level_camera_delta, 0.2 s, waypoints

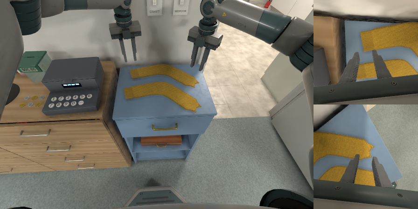R 196 446 571, 0 100 -1, 78 -1 -62, 36. L -135 441 626, 0 100 -1, 97 0 25, 36. Base. Head -3 53. Camera 1380, 0 80 60, 100 0 0

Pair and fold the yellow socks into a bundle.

R489504500500502501500 L503508512502496500500 B500500500 E501500
